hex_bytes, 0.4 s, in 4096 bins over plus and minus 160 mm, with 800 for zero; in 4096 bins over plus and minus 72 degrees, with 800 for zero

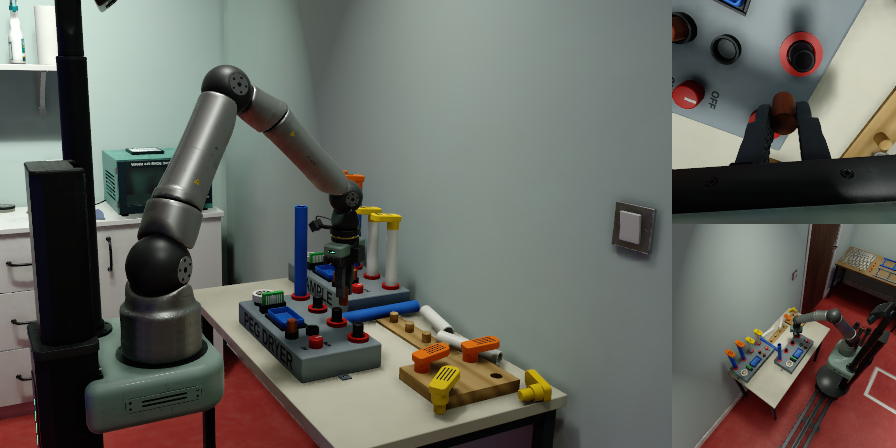R 29 505 1529, 0 100 1, 54 -1 84, 21. Base. Camera 662, 0 22 98, 100 -2 0

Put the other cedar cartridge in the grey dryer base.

9F65559688007FF72ED88800800800
